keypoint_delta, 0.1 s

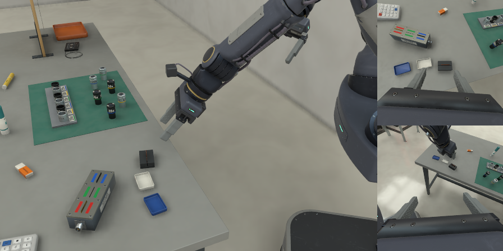R 236 381 982, -56 67 -49, -76 -17 63, 110. L -62 508 773, -61 79 -1, -6 -3 100, 66. Camera 641, 0 55 84, 100 0 0

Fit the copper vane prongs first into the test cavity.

R500500500500500500500500500 L474523524496504484508499485
